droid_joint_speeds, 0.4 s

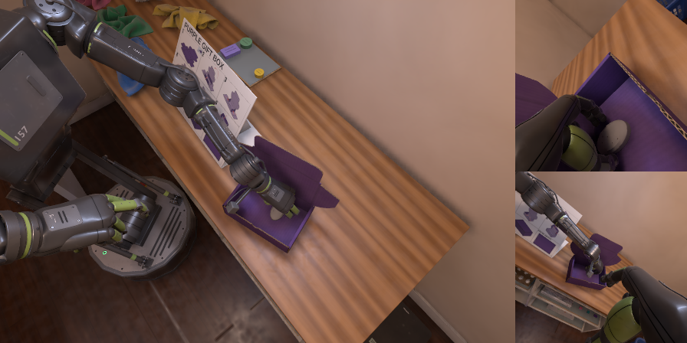R joints 107 64 -82 119 105 -68 5, 408 -173 1160, 1 2 -100, 60 80 2, 96, tips 15 -12 123, 24 105 124, 6 106 125, -10 40 66, -22 39 59. L joints 58 8 -69 46 27 -50 31, 666 96 793, 5 21 -98, -97 24 0, 53, tips 15 -13 125, 24 -80 126, 6 -81 126, -10 -41 66, -21 -39 60. Torso joints 458. Base. Camera 700 -228 1666, -14 43 -89, 95 32 0

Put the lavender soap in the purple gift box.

[0.00, 0.00, 0.00, 0.00, 0.00, 0.00, 0.00, 0.00, 0.000, 0.000, 0.000, 0.000, 0.000, 0.000, 0.000, 0.000, 0.000, 0.000, 0.000, 0.000, 0.000, 0.000, 0.000, 0.20, 0.24, 0.07, 0.61, 0.14, -0.52, 0.02, 0.45, 0.000, 0.000, 0.000, 0.000, 0.000, 0.000, 0.000, 0.000, 0.000, 0.000, 0.000, 0.000, 0.000, 0.000, 0.000, 0.000, 0.000, 0.000, 0.000]
